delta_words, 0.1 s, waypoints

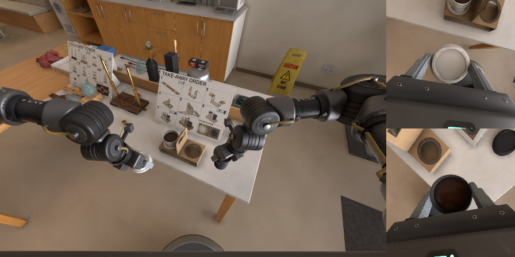R 120 568 340, -18 94 31, 86 0 50, 79. L -199 542 295, 15 93 32, 90 0 -43, 84. Base. Head 0 50. Camera 734, 0 77 64, 100 0 0

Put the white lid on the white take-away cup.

R left 75 down 10 away 32 ccw 4 close 2 L right 2 near 1 tipaway 0 close 2 E501500
